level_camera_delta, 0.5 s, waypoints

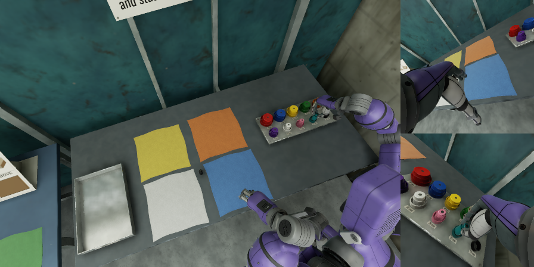R 501 915 571, 0 100 0, -42 0 91, 9, tips 15 32 124, 24 55 126, 6 57 126, -10 43 55. L 147 813 126, 0 100 0, 61 0 -79, 96, tips 15 12 123, 21 -106 124, 4 -106 125, -13 -107 122. Base. Camera 989, -7 88 47, 100 8 0

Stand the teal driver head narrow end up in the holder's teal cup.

R499506500513499491491t501509498i499496498m499491496r500500500 B500500500
